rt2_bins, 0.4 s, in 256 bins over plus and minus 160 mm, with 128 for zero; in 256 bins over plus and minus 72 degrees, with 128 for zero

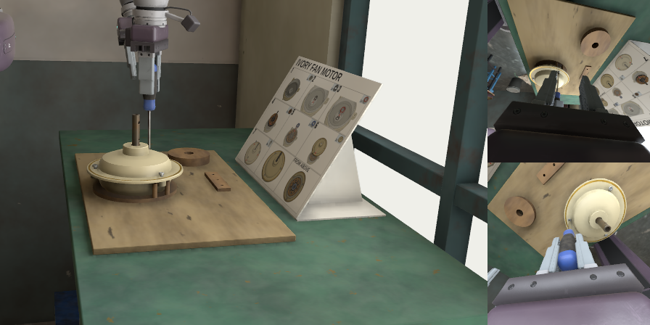R 403 74 1022, 0 0 -100, -44 -90 -1, 27. L 418 233 1029, 8 -44 -89, 100 0 9, 42. Base. Camera 199 -1208 1238, 29 92 -27, 96 -29 6

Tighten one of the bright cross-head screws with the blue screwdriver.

0 131 127 128 128 128 40 255 128 128 128 128 128 128 141 128 128 128
